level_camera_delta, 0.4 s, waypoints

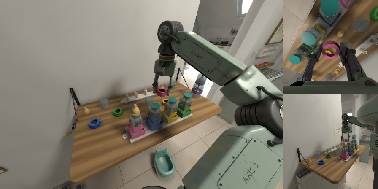R 103 256 406, 0 100 0, -90 0 43, 53. Base. Camera 405, 0 57 82, 100 0 0

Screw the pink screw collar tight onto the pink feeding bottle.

R441462441499439501498 B500500500
